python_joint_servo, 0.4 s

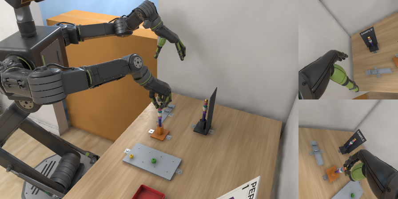R joints 109 35 -108 93 -102 55 -131, 581 -116 938, 0 0 -100, 96 28 1, 3, tips 13 36 124, 25 55 126, 6 52 124, -10 42 56, -22 42 51. L joints 91 23 -61 82 56 -97 48, 597 107 1046, 0 0 -100, -100 0 0, 96, tips 15 12 123, 21 -106 124, 4 -106 125, -13 -107 122, -28 -104 102. Torso joints 324. Base. Camera 660 -936 1515, -12 82 -56, 99 14 -1
right.servo_j([1.906, 0.615, -1.884, 1.629, -1.782, 0.962, -2.288])
right.gripper.move(0.003)
right.move_thumb(0.013, 0.036, 0.124)
right.move_index(0.025, 0.055, 0.126)
right.move_middle(0.006, 0.052, 0.124)
right.move_ring(-0.010, 0.042, 0.056)
right.move_little(-0.022, 0.042, 0.051)
left.servo_j([1.594, 0.406, -1.060, 1.431, 0.973, -1.691, 0.838])
left.gripper.move(0.096)
left.move_thumb(0.015, 0.012, 0.123)
left.move_index(0.021, -0.106, 0.124)
left.move_middle(0.004, -0.106, 0.125)
left.move_ring(-0.013, -0.107, 0.122)
left.move_little(-0.028, -0.104, 0.102)
torso.move(0.324)
base.move(0.000, 0.000, 0.000)

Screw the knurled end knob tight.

right.servo_j([1.937, 0.408, -1.926, 1.574, -1.897, 1.377, -1.494])
right.gripper.move(0.000)
right.move_thumb(0.019, 0.056, 0.117)
right.move_index(0.021, 0.042, 0.121)
right.move_middle(0.005, 0.048, 0.122)
right.move_ring(-0.011, 0.042, 0.056)
right.move_little(-0.021, 0.041, 0.051)
left.servo_j([1.594, 0.406, -1.060, 1.430, 0.973, -1.690, 0.838])
